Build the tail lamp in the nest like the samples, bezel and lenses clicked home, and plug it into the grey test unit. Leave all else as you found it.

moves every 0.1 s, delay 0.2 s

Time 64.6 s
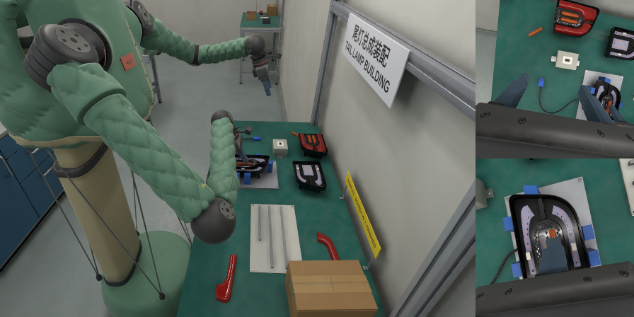C535 R510681502545589498494501400000e482638377 L541635572531595495493497400082e439617661

R491481448506513504500 L540541517497482509500e522526472
R492487442508517505500 L539542516498480510500e525524470
R491493438509522506500 L539547517499479510500e527524468
R491496438510525507500 L537549516499479509500e527523467
R491498438510527508500 L534552516500480509500e526521467
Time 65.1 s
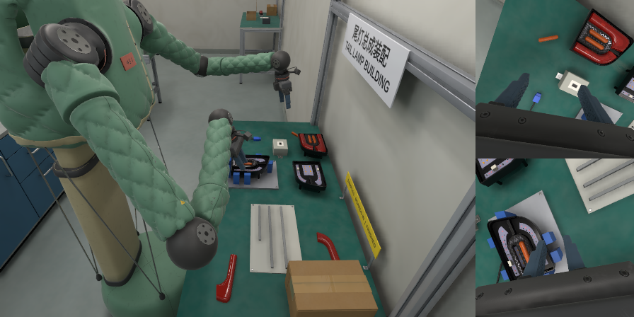C535 R506672474538593498467512406030e467633352 L564658582515599498528493404082e449629648

R491499438510529509500 L530553514500482508500e525518467
R490501438509530509500 L524553511501485506500e521517469
R491501439507530508500 L516549507501489504500
R491502439506531508500 L508538504501493502500
R490503438506531509500 L503526502501497501500
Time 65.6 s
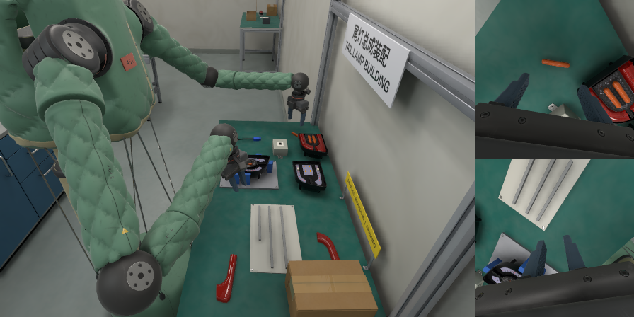C535 R501672441522598499421517441030e441624326 L579687589501600499555499417082e459638634

R490503437505529509500 L500513500
R491503437503528508500
R491504440502525507500
R492505440502522506500
R493505444501517504500
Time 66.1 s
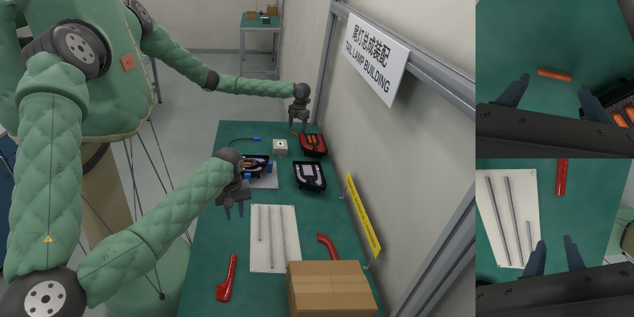C535 R497674407506600500401506491030e418605307 L579694589500600500558500418082e460640631

R493504450500512503500
R494503462500507503500
R497501475500504501500
R499500489499502500500
hold
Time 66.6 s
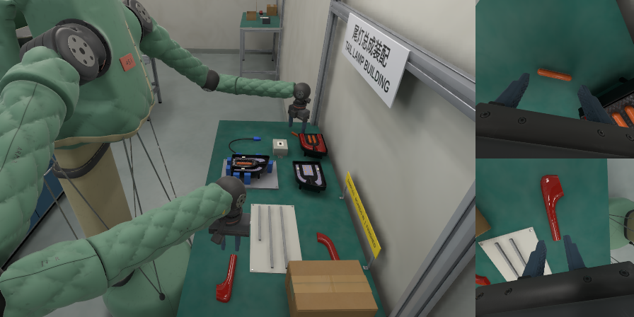C535 R494677384500600500401500512030e406588299 L579694589500600500558500418082e460640631

R499499501
hold
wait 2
R498498502 L499499502
hold
L500499502
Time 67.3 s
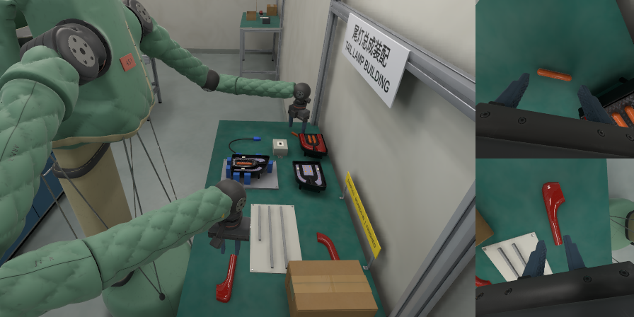C535 R494677383500600500401500513030e406588299 L580694589500600500558500418082e460640631

hold
L499499501
hold
L499502501500499500500
L500506501
L500510501
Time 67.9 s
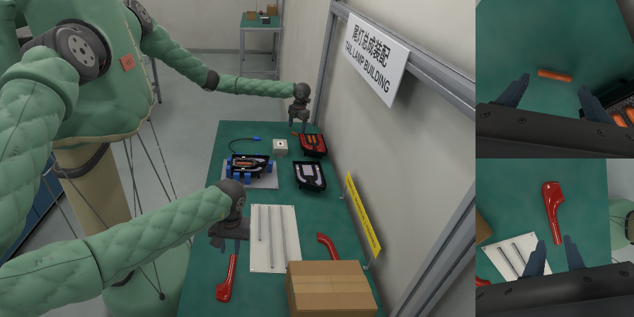C535 R494677383500600500401500513030e406588299 L580694590500600500558500419082e460640631

L500511501
L499510501
L499508500
L499506500
L499504501
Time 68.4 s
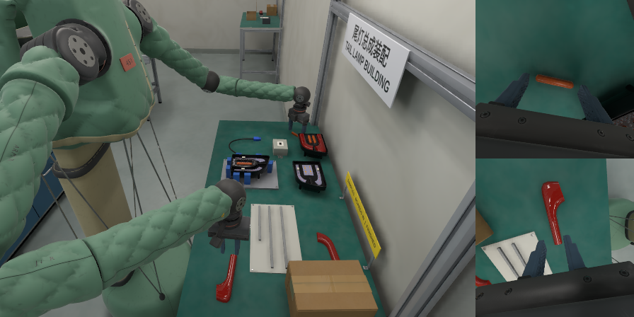C535 R494677383500600500401500513030e406588299 L580700590500600500558500419082e460642630

L499502501
hold
hold
hold
L499499501499500500460
L499499501499500500460
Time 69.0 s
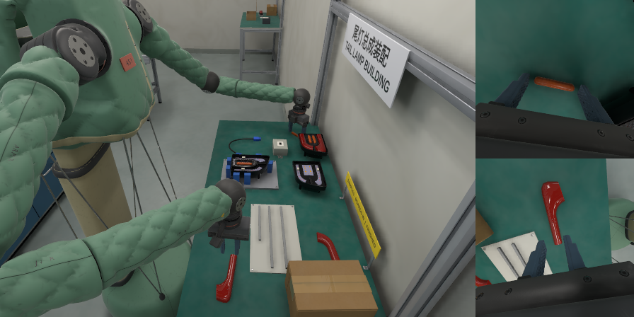C535 R494677383500600500401500513030e406588299 L580702590500600500558500419082e460642629

L499499501500500500460
L499499500500500500460
L499499500500500500490
L499499501500500500490
L499499501500500500490
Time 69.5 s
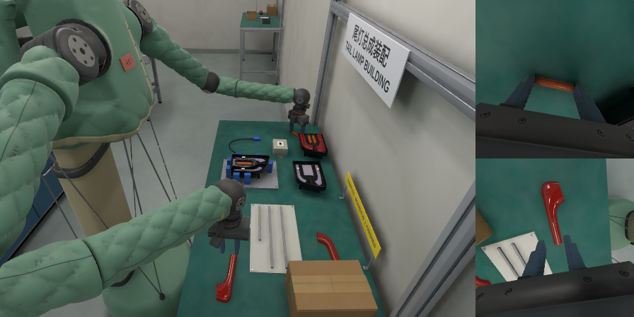C535 R494677383500600500401500513030e406588299 L580702590500600500558500419066e460642629

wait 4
L499489501
L497477499500499500500
L493464494500497499500
L486457486500495500500e500498501
L476456476500492500500
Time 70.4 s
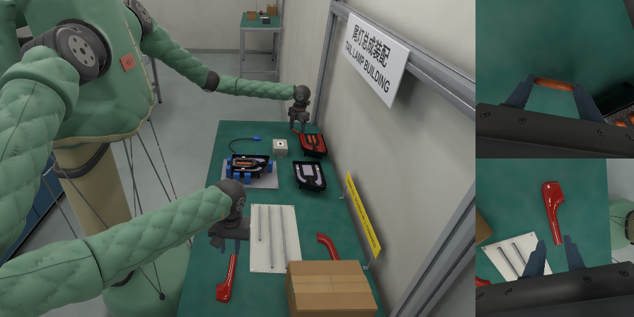C535 R494677383500600500401500513030e406588299 L579693589500600500560500420066e459640632

L468462467500489500500
L463471461500487501500
L461477457499486501500e496508495
R500499501 L459484456499484501500e500494507
L459488456500483500500e504486512
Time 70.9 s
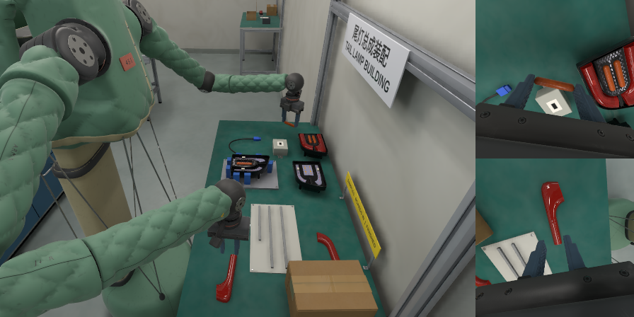C535 R494677383500600500401500513030e406588299 L562675570501600500575500434066e454643632

L457492455499483501500e504492505
L456496454499482501500e505497500
L456498453499482501500e507500496
L458499455499483500500e508502492
L457502453499483500500e511501491
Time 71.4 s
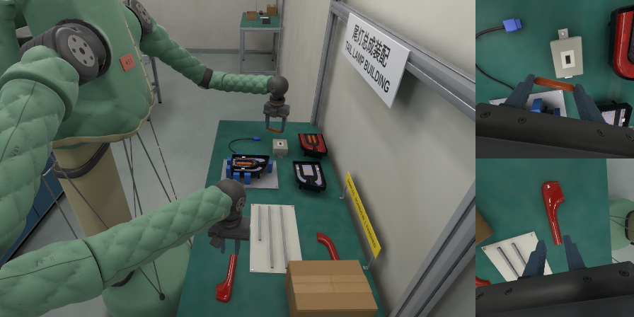C535 R494677383500600500401500513030e406588299 L540671546501600500592500461066e455639636

L457505454500484501500e509507485
L457508454500486501500e511508483
L459511456499489500500e508512481
L461514459499491500500e503519476
L467515466500493501500
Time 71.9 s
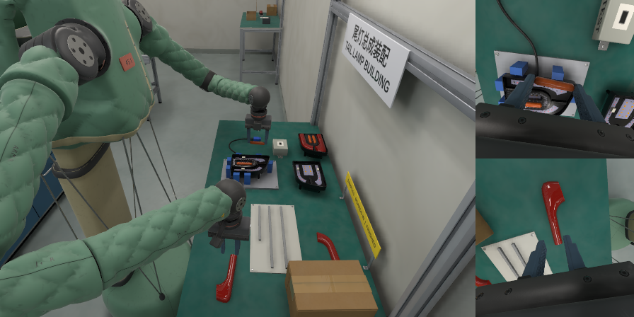C535 R494677383500600500401500513030e406588299 L518675520501600500599499488066e459642630

L478515477500496500500
L486515486499498500500
L493509495499499500500
hold
hold
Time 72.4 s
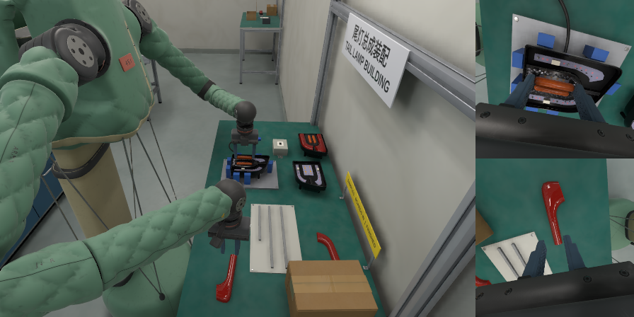C535 R494677383500600500401500513030e406588299 L507683508500600500600500496066e456650622

hold
L501500501
L502501501500499500500
L501502501
L499504501
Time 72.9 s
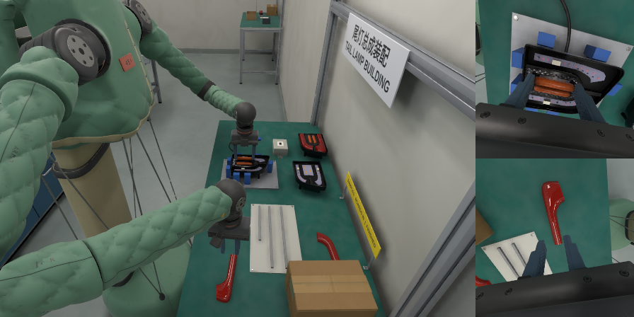C535 R494677383500600500401500513030e406588299 L508683509500600500600500496066e456650622

L499504501
L499504501
L499503501
L499503501
L499504501
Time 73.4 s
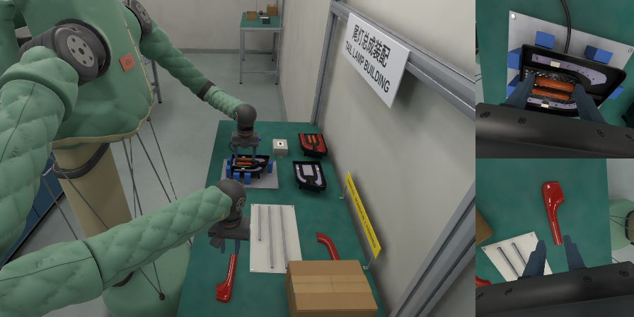C535 R494677383500600500401500513030e406588299 L508685509501600500600499496066e456651622

L499504501500500501510
L499504501500500501508
hold
hold
L498498501
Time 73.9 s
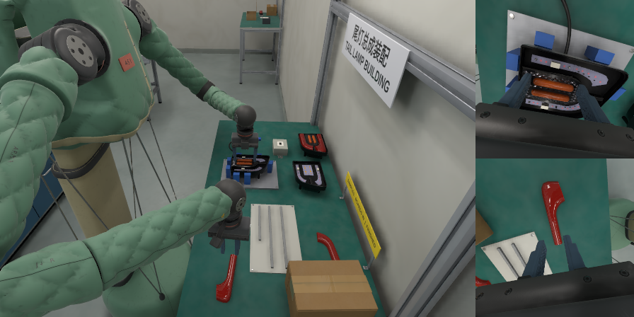C535 R494677383500600500401500513030e407588299 L508686509500600500600500496074e455651622

L498495501
L499492501
L499492501
L499493501
hold
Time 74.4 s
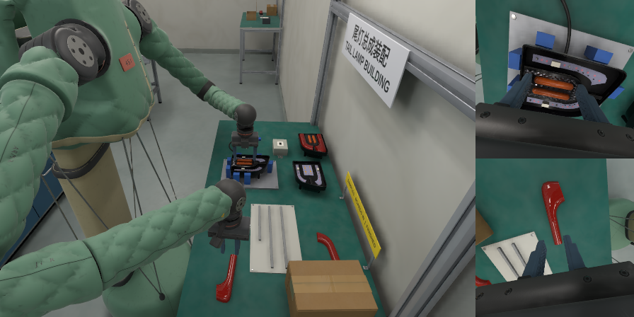C535 R494677383500600500401500513030e406588299 L508684509500600500600500496074e456650622

hold
L499499501500500500460
L499498501500500500460
L499498500500500500460
L499499500500500500460
L500499501500500500460
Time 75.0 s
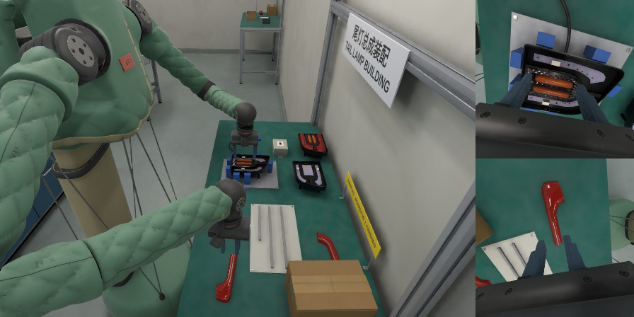C535 R494677383500600500401500513030e406588299 L508683509500600500600500496059e456650622

L500499501500500500468
L499499501
hold
hold
hold
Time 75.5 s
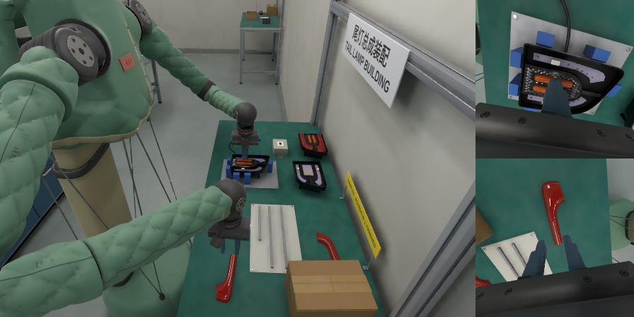C535 R494677383500600500401500513030e406588299 L508683508500600500600500496000e456650622

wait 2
L499501501
L499503501
L499504501
L499503500
L499504500
L499506501
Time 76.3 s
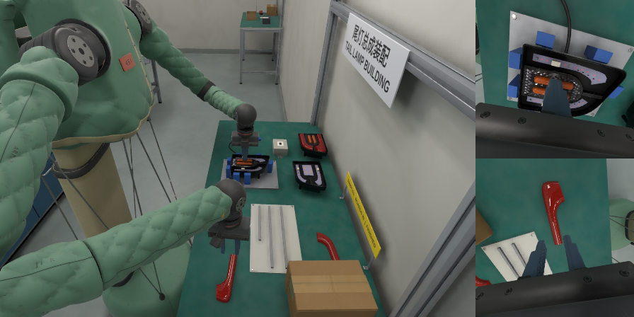C535 R494677383500600500401500513030e406588299 L508685508500600500600500496000e456651622

L499509501
L499513501
L499514501
L499516501
L499517501
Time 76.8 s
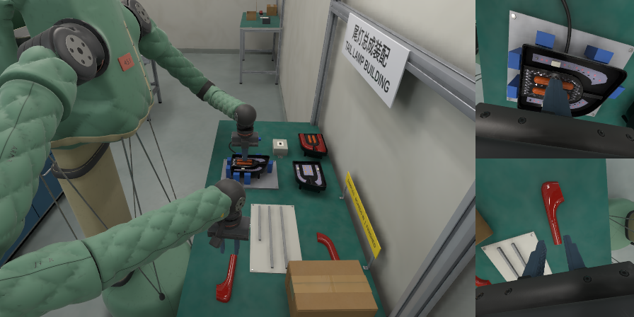C535 R494677383500600500401500513030e407588299 L508685508500600500600500496000e456650622

hold
R500498501
hold
R500499501500500500507 L499516501
R500507501 L499508501
R499516501 L499499501
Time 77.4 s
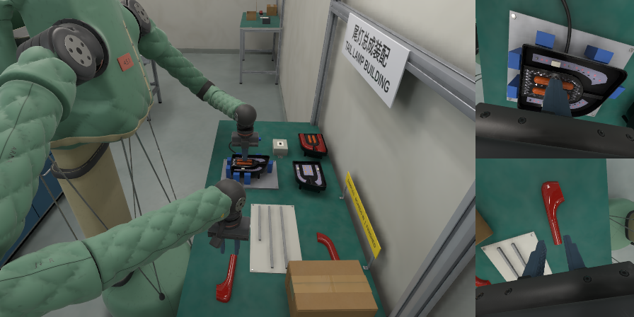C535 R494678383500600500401500513030e407589299 L508685508500600500600500496000e456651621

R499527501 L500490503500502499500
R498532501 L501480507500505497500
R497528501e505513505 L503474521500511492500
R497520501 L507475536501518487530
R498509501 L510483545502525484500
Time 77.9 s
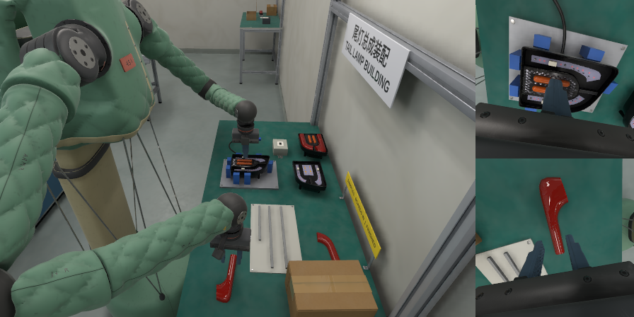C535 R494692383500600500401500512037e408595301 L509679512505600500599495488000e457646627

L512490547504529481500
L512494545507530480500
R500500501 L511497540509530480500
L511499538511529480500
L511499538513528479500
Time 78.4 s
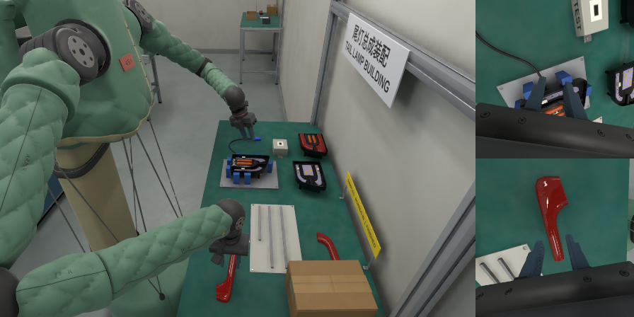C535 R494694383500600500401500513037e408596302 L515673536538592499573469439030e448623653

L510500538515527479500
L510500540517525479500
L510501543519524479500
L510501544520522479500
L510503546519518481500
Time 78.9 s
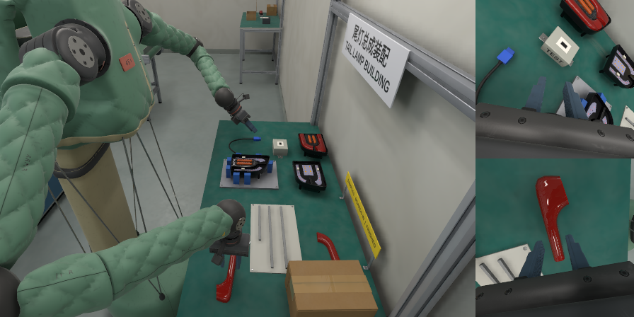C535 R494694383500600500401500513037e408596302 L521674557570572497521475405030e433603670

L509504547518515483500
L507503538512509489500
R499499500 L505502526507505494500
L503500512
L500500504
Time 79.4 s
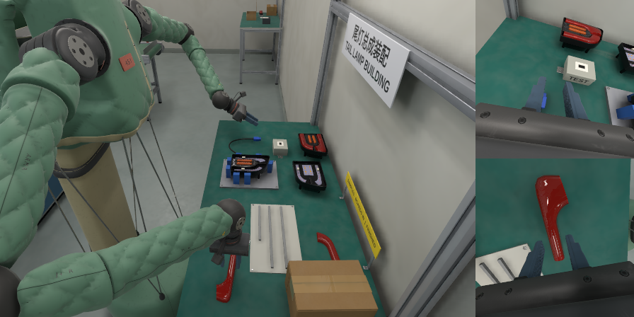C535 R494694383500600500401500513037e408596302 L526676577584554495495500400030e423590677

hold
hold
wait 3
R499499499 L499499499
hold
hold
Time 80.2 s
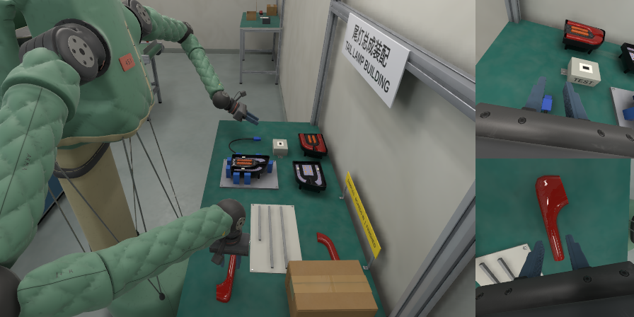C535 R494694383500600500401500512037e408596302 L526676578584553495494500400030e423590678

hold
R501503499
R501508499
R501511499501501500500
R500511500
R499509500500500500500
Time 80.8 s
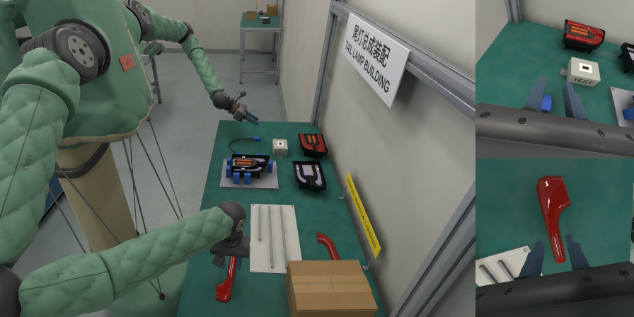C535 R495697383500600500401500513037e408598302 L526676578584553495494500400030e423590678

R499507500
R499505499
R499503500
hold
R499500500
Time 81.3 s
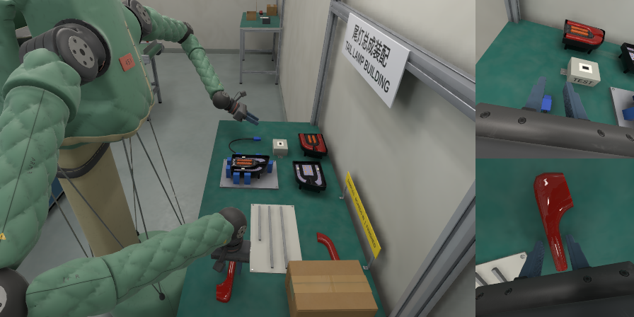C535 R495702383500600500401500513037e408600303 L526676578584553495494500400030e423590678

hold
R499499500500500500463
hold
hold
hold
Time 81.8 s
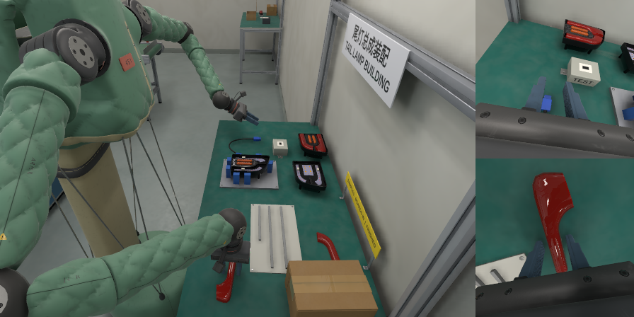C535 R495702383500600500401500513026e408600303 L526676578584553495494500400030e423590678

hold
hold
R499488501
R500476504500498499500
R501467517500495500500
R503463532500492500500
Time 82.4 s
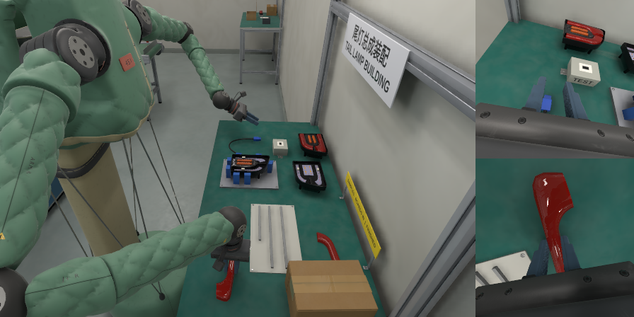C535 R495697383500600500401500512021e408598302 L526676578584553495494500400030e423590678

R505465546500487500500
R506470556500483500500
R507477562500480500500
R507483563500478500500
R506486563500476500500
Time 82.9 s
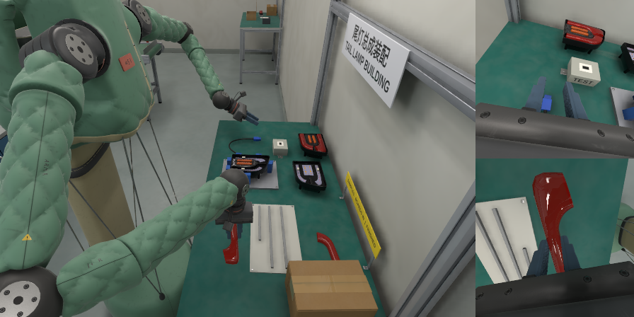C535 R498681409500600500401500486021e421609310 L526676578584553495495500400030e423590678

R507488563500474500500
R506490564500472500500
R506493564500471500500
R507494565501471500500
R507496563501472500500
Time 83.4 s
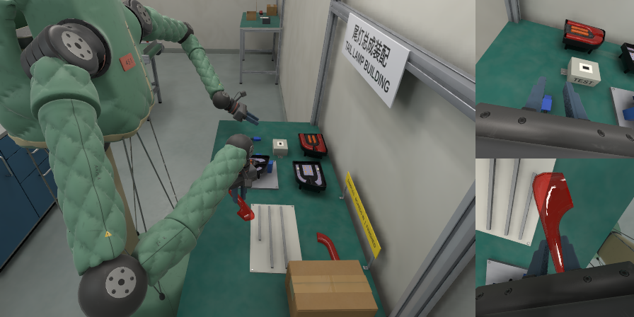C535 R502676443500600500420500440021e447627330 L526676578584553495495500400030e423590678

R506497563501472500500 L499498499
R506498562500473500500
R507499564500474500500
R507501564501476499500
R507503562501479499500
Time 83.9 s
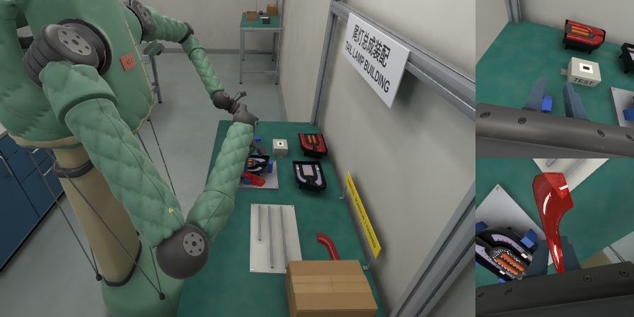C535 R506675479499600499461499408021e473634358 L526676579584553495495500400030e423590678

R506504563501481500500
R506507559501485500500
R505510550500489499500
R503513536500493499500
R501512521501496500500
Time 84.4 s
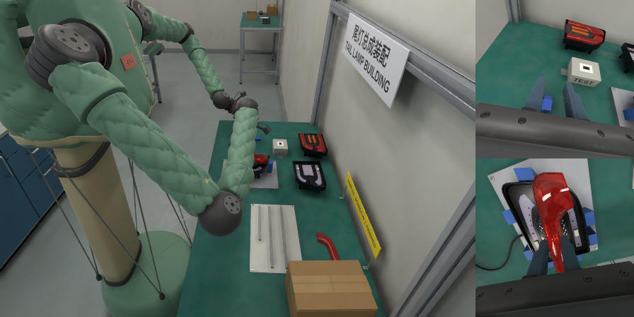C535 R510680513500600499493499400021e489637387 L526676579584553495495500400030e423590678

R500507507
hold
hold
hold
R499500499499500499500
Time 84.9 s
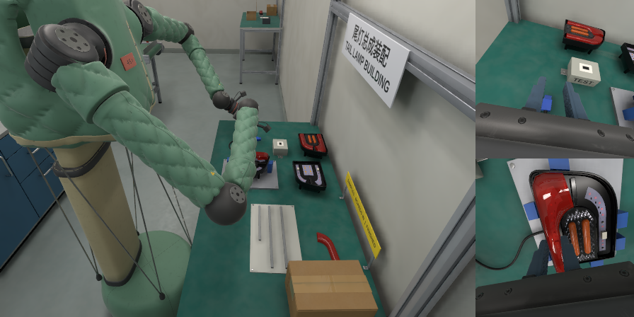C535 R510683517500600500495500400021e490638392 L526676578584553495495500400030e423590678

R499501498
R499502498
R499503498
R499504499
R499503499
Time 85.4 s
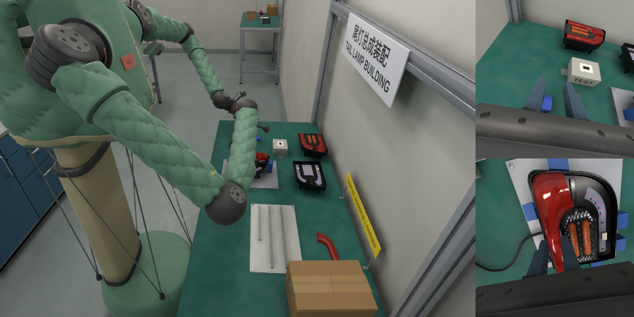C535 R510684516500600499495499400021e489638392 L526676579584553495495500400030e423590678

R498502499
R499502499
R499501500
R499500500500500500510
R499500499500500500507
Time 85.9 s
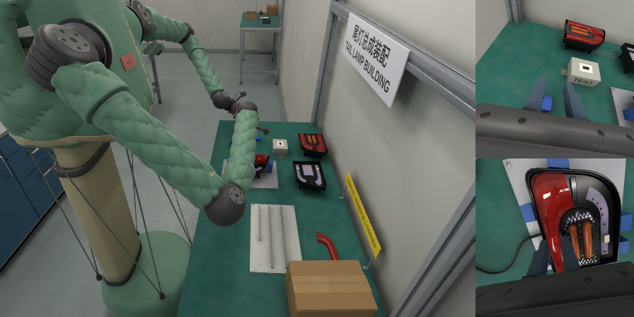C535 R510686516500600499495499400021e489638392 L526676579584553495494500400030e423590678

hold
hold
R499498499
R499496499
R499493499
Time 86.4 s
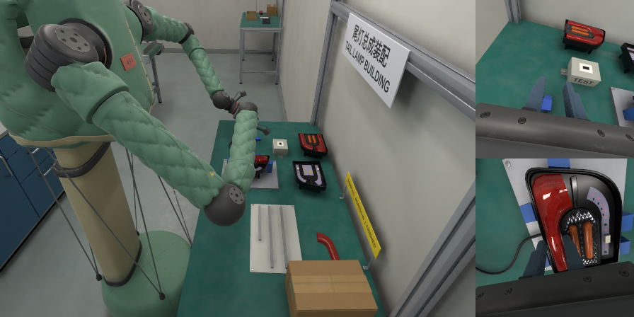C535 R510686516500600499495499400028e489639392 L526676578584553495494500400030e423590678

R499491499
R500492499500500500472
R505495498
R512497497
R515498496
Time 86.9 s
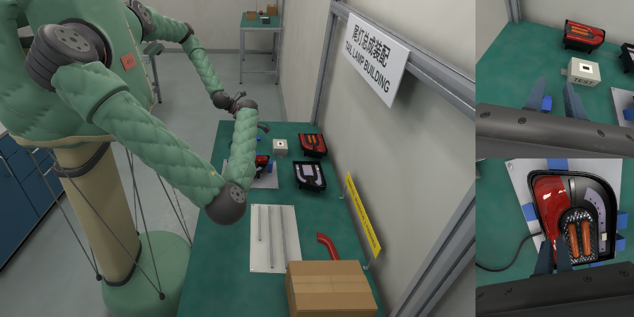C535 R511683516500600499495499400000e490637392 L526676579584553495494500400030e423590678

R514499495
R508499497
hold
R499498499
hold
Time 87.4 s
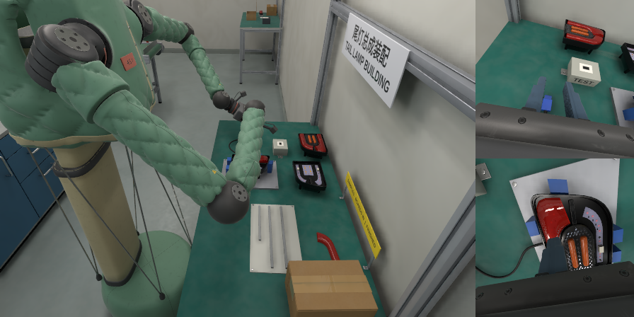C535 R517683515500600499495499400000e491636392 L526676578584553495495500400030e423590678

hold
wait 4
R498501498
R498503498
R498503499
R499502499
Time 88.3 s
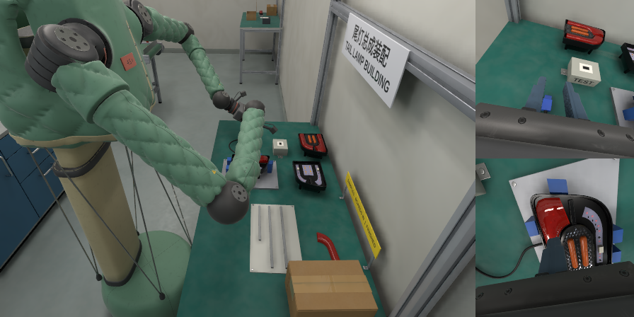C535 R517684514500600499495499400000e491636391 L526676578584553495494500400030e423590678

R499504499
R499506499
R499509499
R499512499
R500514499
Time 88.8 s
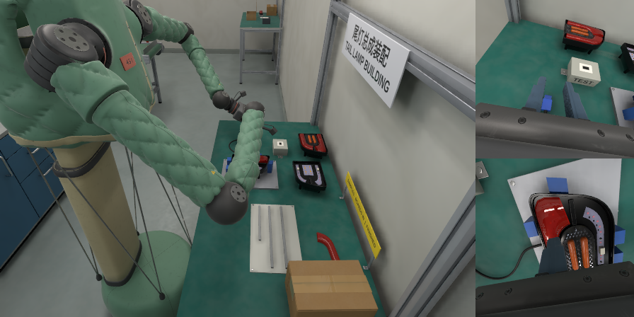C535 R517685515500600500495500400000e490636392 L526676578584553495494500400030e423590678

R500516498
hold
hold
R499508498e497505504
R499500498
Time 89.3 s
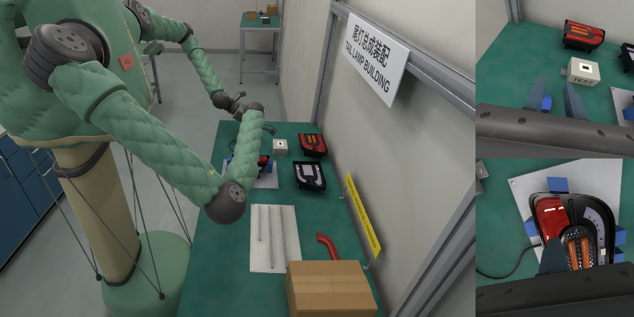C535 R517685515500600500495500400000e490636392 L526676578584553495494500400030e423590677

R500491495
R504482489500502500500
R512478474500505499500
R520481458500509499537
R527486446500514500500
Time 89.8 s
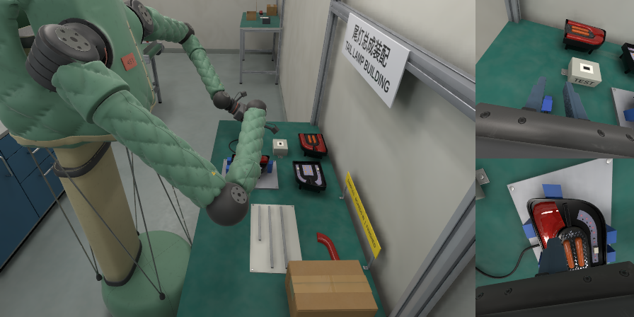C535 R520680510500600499492499400000e490634387 L527676579584553495495500400030e423590678

R530491441500517500500
R530496442500520500500
R532498441500523500500
R532499440500525500500
R531500440500527499500
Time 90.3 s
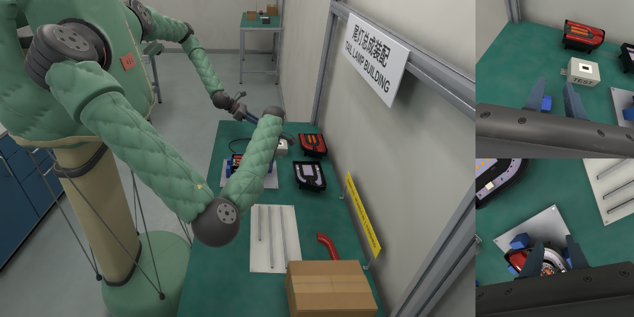C535 R536676479500600500459500409037e483629365 L526676578584553495494500400030e423589678

R531502440500528499500
R531504440500528500500
R531505441500528500500
R531506441500527499500
R531508441500526499500
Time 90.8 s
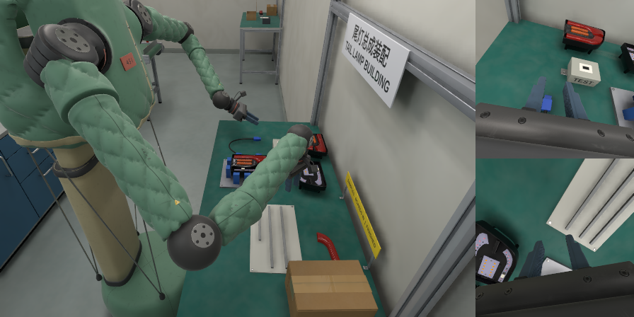C535 R554678447500600500419500441037e473626350 L526676578584553495494500400030e422589678

R531510440499525500500
R530511443499522500500
R531513443500520499500
R528518446500516499500
R523521454500511499500
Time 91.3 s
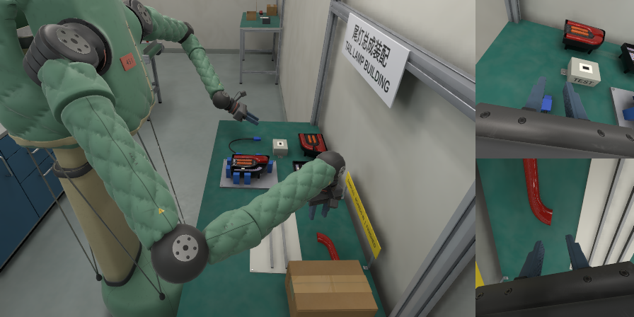C535 R573685412500600500401500485037e467624343 L526676578584553495494500400030e422589678

R515521468500507500500
R509519481500504500500
R503510494
R500503498499500499500
hold
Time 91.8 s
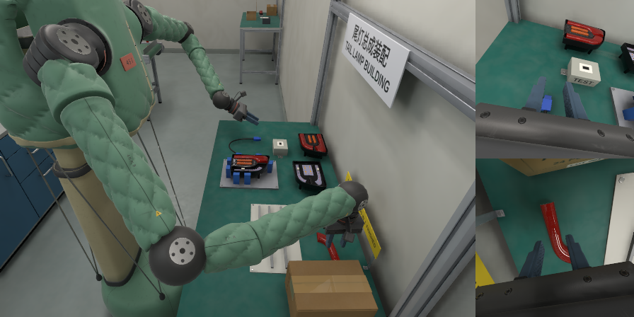C535 R579694400499600500400499495037e467625344 L526676578584553495495500400030e422589678

R498499500
hold
hold
R499503500
R499507500501501500500
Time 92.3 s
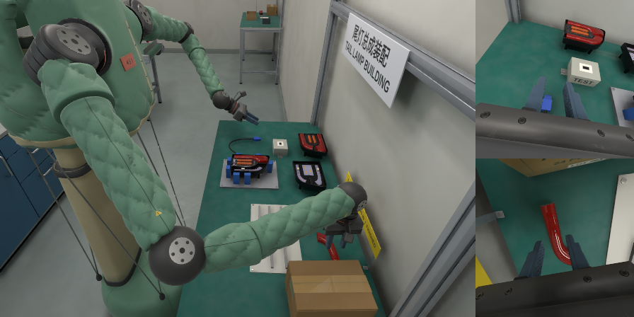C535 R579694401500600499400500495037e467625344 L526676578584553495494500400030e422589678

R499510500
R499510500
R499509500
R499507499
R499504499
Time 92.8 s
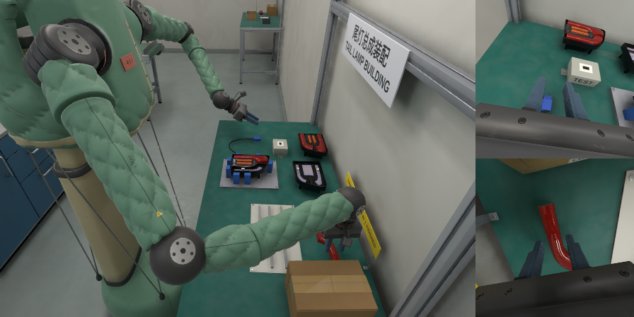C535 R579700401500600500400500496037e466627345 L526676578584553495494500400030e422589678

R499503500
hold
R499500499
hold
R499499499500500500463
